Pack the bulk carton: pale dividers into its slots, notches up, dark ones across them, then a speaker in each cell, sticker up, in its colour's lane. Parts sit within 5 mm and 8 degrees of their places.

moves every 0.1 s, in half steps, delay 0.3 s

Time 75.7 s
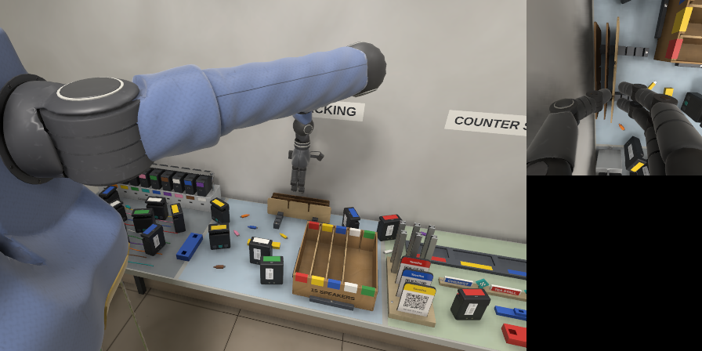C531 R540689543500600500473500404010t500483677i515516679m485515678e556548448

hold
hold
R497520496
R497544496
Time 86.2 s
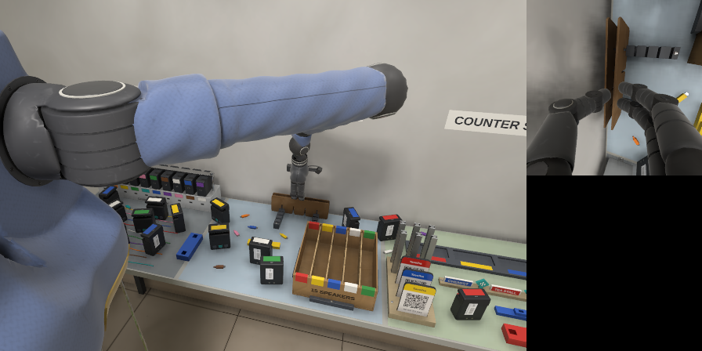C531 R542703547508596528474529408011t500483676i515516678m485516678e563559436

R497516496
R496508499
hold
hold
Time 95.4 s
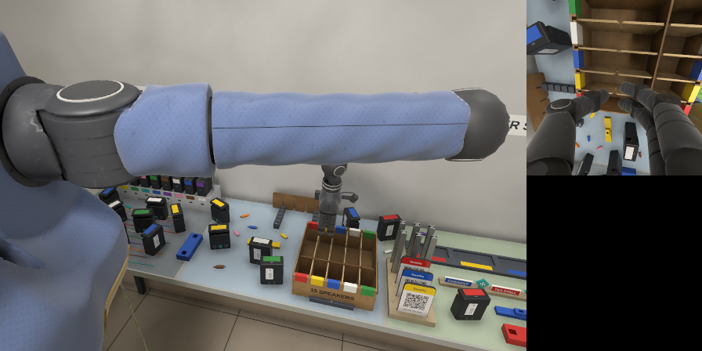C531 R557691482503599512474512404017t500479677i515519678m485519678e582553381

R466498607523500494500
R466496609523500494500e482506570
R468498607523502494500e481506568
R469496603523502494500e479512565
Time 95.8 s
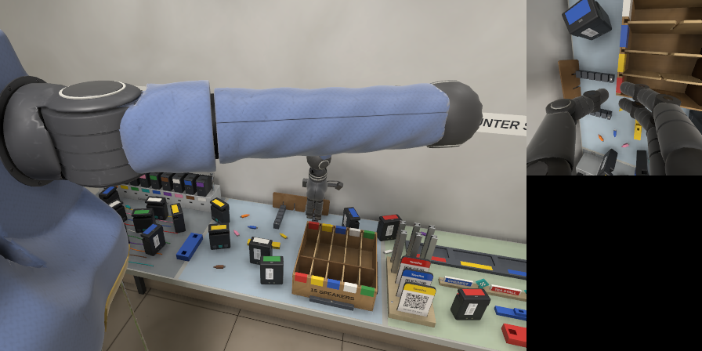C531 R551690507508596528475529408017t500479677i515519678m485519678e580555395

R471500592521500494500e480514558
R478498573517500495500
R486496549513500496500
R492496522
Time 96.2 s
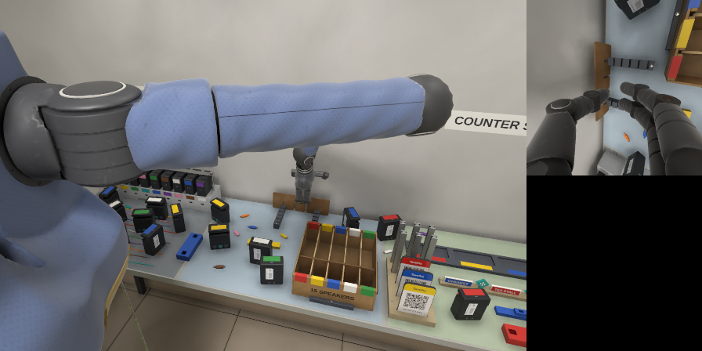C531 R543690535512589544476546414017t500479677i515519678m485519678e574557414

R498498502
hold
hold
R502516512
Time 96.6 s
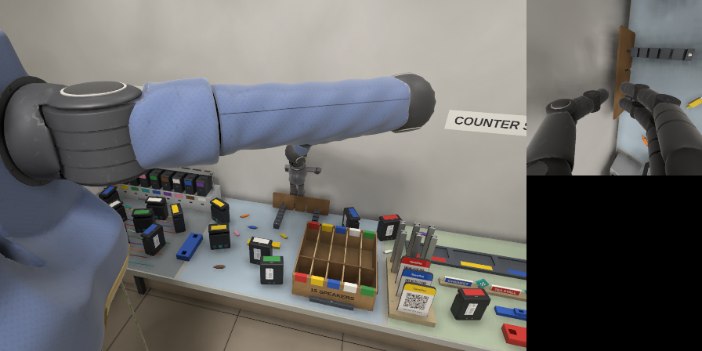C531 R541690545514585550477552418017t500479677i515519678m485519678e573558418

R505538528
R506560535
R508570535
R506558521
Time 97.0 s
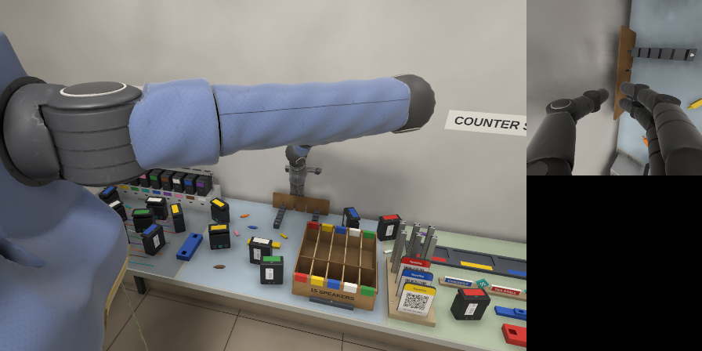C531 R541692546514585551477553418017t500479677i515519678m485519678e572559419

R501538504e486520523
R499524496e492514512
R497516496502500500500e492514512
R498508498
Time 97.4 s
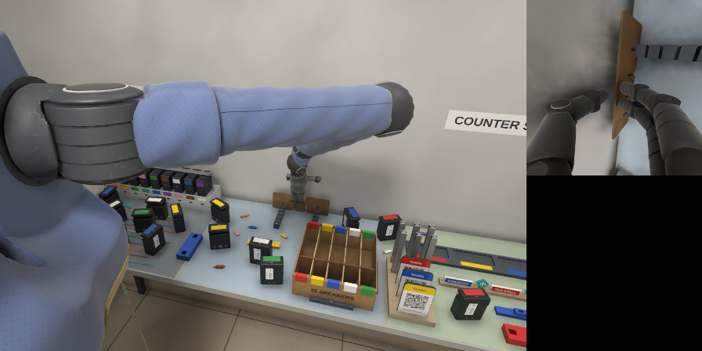C531 R543706553514585550477552418017t500479677i515519678m485519678e567565428

R498502498
hold
hold
Rt500505500i500496500m500495500
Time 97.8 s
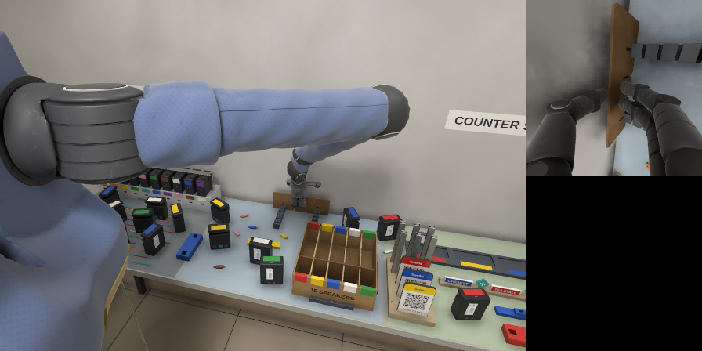C531 R544711553514585551477553418017t500479677i515519678m485519678e566567430

Ri500495500m500494500
Rt500505500i500495500
Rt500505500i500495500m500494500
Rt500505500i500495500m500494500
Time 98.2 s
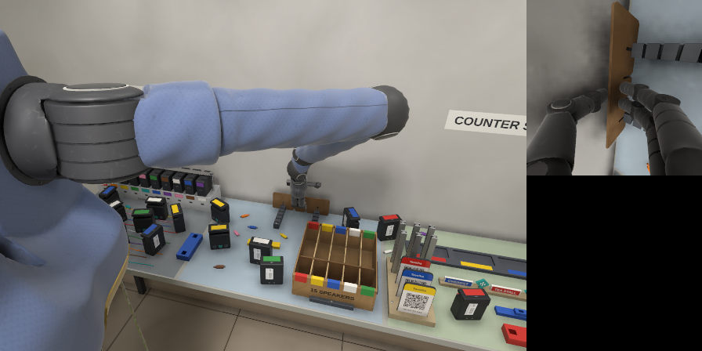C531 R544711553514585551477553418011t500483677i515516678m485516678e566567430

Rt500501500i500499500m500498500
Rt500504498i500498499m500497498
Rt500507497i500496498m500495497
R498494498t500509496i500494497m500493496
R498478498m500493497
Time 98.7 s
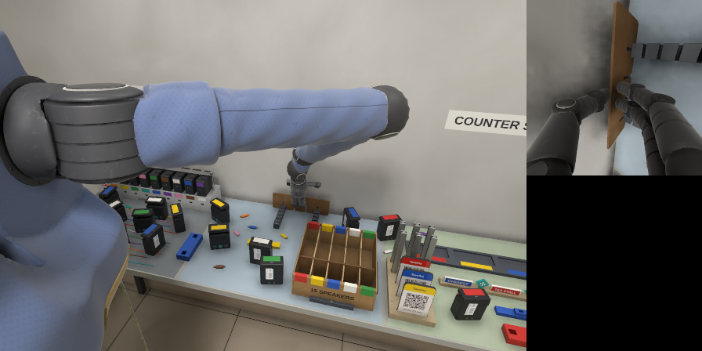C531 R544711553514585551477553418006t500485677i515513679m485513679e566567430

R498460498498500500500m500492497
R497450492490500504500i500494498
R496452487481500505500
R495456483475500506500
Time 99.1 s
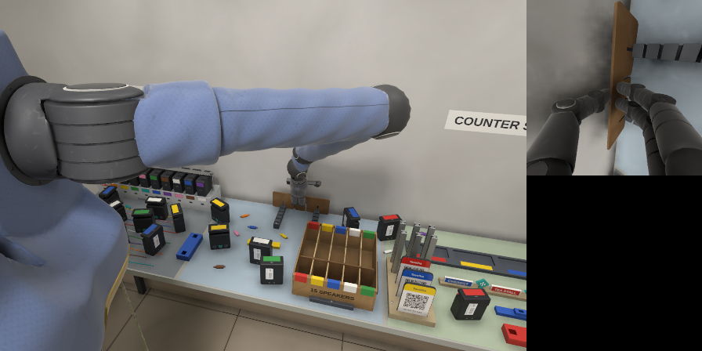C531 R543707553514585550477552418004t500486676i515513678m485513678e567565429

R493454483473500507500
R495438481475500506500e488466526
R500422476476500504500
R515422445480500503500
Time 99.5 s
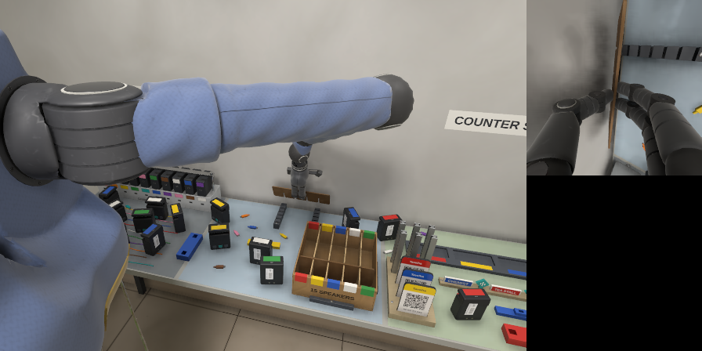C531 R543699550510592539476540412000t500488676i515511677m485510677e567561430

R533436411484500503500
R545460386486500502500
R548480380485500505500e534490419
R550496378485502505500e529498424
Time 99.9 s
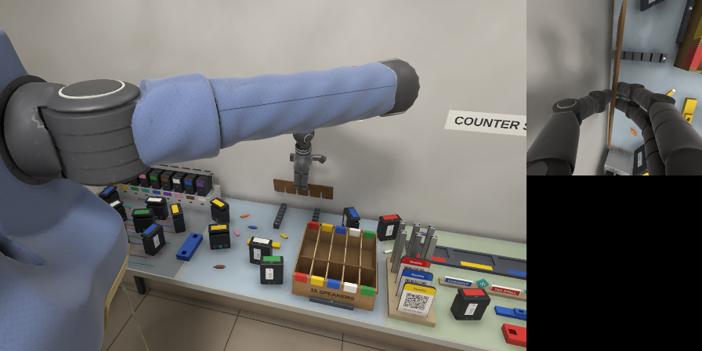C531 R545685540507597525474526407000t500488676i515511677m485510677e568553428

R548500380484502503500e527500422
R548502378484500503500e523506421
R548500378485500505500e522506419
R548502380485500505500e517504422
